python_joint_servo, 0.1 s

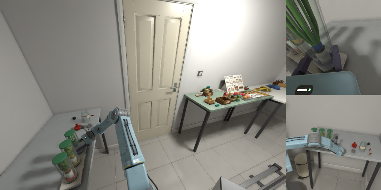R joints 39 68 32 82 30 89 16, 640 -18 930, 13 99 -5, 99 -13 1, 55. Torso joints 522. Base. Camera -14 107 1542, 49 -76 -43, -84 -54 0
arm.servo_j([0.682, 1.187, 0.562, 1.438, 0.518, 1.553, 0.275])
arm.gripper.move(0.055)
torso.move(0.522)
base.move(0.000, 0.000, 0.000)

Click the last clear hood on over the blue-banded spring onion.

arm.servo_j([0.680, 1.200, 0.557, 1.435, 0.512, 1.529, 0.255])
arm.gripper.move(0.044)
torso.move(0.520)
